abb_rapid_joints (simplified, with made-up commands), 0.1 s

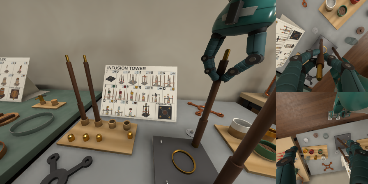R joints 20 124 20 127 -45 92 137, 250 -302 1164, 0 -1 -100, 0 100 -1, 126, tips 0 -75 146, 12 74 147, -12 74 147. L joints 109 13 -77 60 -79 90 -68, 471 -114 1024, 0 0 -100, -74 -68 0, 2, tips 0 10 145, 12 -13 146, -12 -6 145. Torso joints 483. Base. Head 15 23. Camera 197 25 1074, 89 24 -39, 27 -96 0
T_ROB_R: MoveAbsJ [19.9,124.2,19.7,127.3,-44.6,91.7,136.5], v10, fine, tool0;
T_ROB_R: g_MoveTo 126.1;
T_ROB_R: Set_thumb [0.0,-74.9,145.6];
T_ROB_R: Set_index [11.5,73.7,146.7];
T_ROB_R: Set_middle [-11.5,73.7,146.7];
T_ROB_L: MoveAbsJ [109.5,13.5,-77.1,60.1,-79.3,90.1,-68.3], v10, fine, tool0;
T_ROB_L: g_MoveTo 2.4;
T_ROB_L: Set_thumb [0.0,10.4,144.6];
T_ROB_L: Set_index [11.5,-12.7,146.1];
T_ROB_L: Set_middle [-11.5,-5.6,145.4];
Set_torso [482.7];
Set_base [0.0,0.0,0.0];
Set_head [15.4,23.0];

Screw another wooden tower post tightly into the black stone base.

T_ROB_R: MoveAbsJ [20.1,123.9,19.6,127.3,-44.7,91.8,136.6], v20, fine, tool0;
T_ROB_R: Set_index [11.5,73.6,146.8];
T_ROB_R: Set_middle [-11.5,73.6,146.8];
T_ROB_L: MoveAbsJ [108.9,13.2,-75.8,60.0,-80.5,91.0,-97.1], v60, fine, tool0;
T_ROB_L: g_MoveTo 0.0;
T_ROB_L: Set_thumb [0.0,1.7,140.6];
T_ROB_L: Set_index [11.5,5.3,138.1];
T_ROB_L: Set_middle [-11.5,-6.2,145.8];
Set_base [0.1,0.0,0.0];
Set_head [15.3,23.0];
